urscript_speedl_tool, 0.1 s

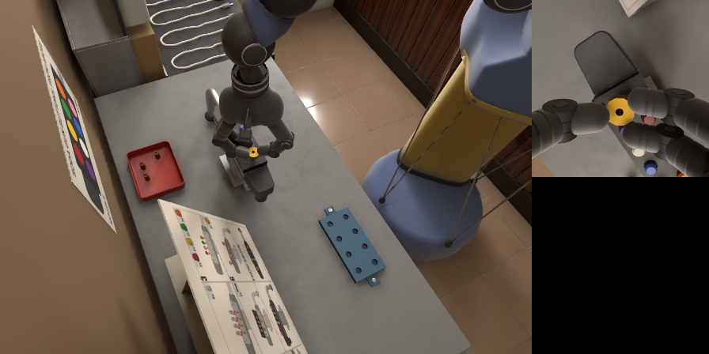R 8 597 405, 5 100 -5, -99 6 16, 11, tips 0 -20 159, 15 15 161, -15 13 160. Base. Camera 769, 5 86 50, 100 -6 0

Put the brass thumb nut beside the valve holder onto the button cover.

speedl(in_tool([-0.003, 0.001, 0.022, 0.00, 0.00, 0.00]), a=5)
rq_move(255)
set_thumb([0.000, 0.000, 0.000])
set_index([0.000, 0.000, 0.000])
set_middle([0.000, 0.000, 0.000])
set_base([0.000, 0.000, 0.00])
